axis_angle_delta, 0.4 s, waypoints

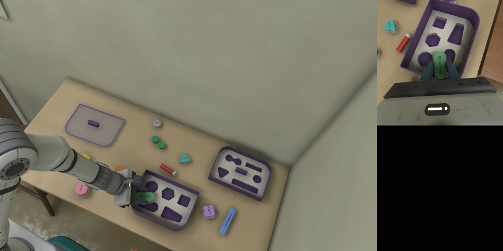R 442 -229 43, 29 -50 -81, -87 -50 0, 33. Base. Camera 138 -457 1140, 49 18 -85, 47 -88 9

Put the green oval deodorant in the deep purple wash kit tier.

position: 0.0 0.0 2.5; rotation: -0.36 -0.76 0.55 0.1; gripper: 0.0
base: 0.1 0.0 0.0
